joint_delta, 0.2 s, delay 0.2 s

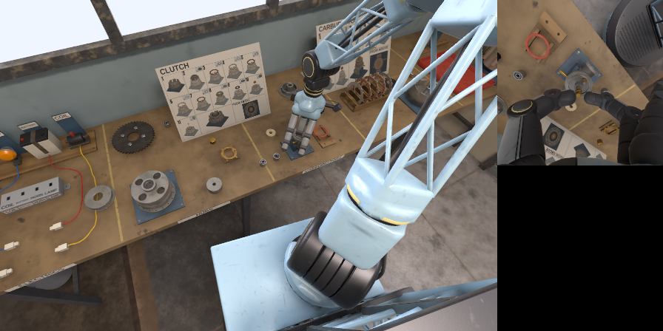R joints 52 28 38 126 -30 35 -133, 539 -179 127, 0 0 -100, -78 63 0, 12, tips 0 -19 158, 30 125 157, 0 17 160, -30 124 157. Torso joints 498. Camera 7 184 835, 51 -15 -85, -28 -96 0

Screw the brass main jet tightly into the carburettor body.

R499499499500501499503491t500505500i500501500m500495500r500499500
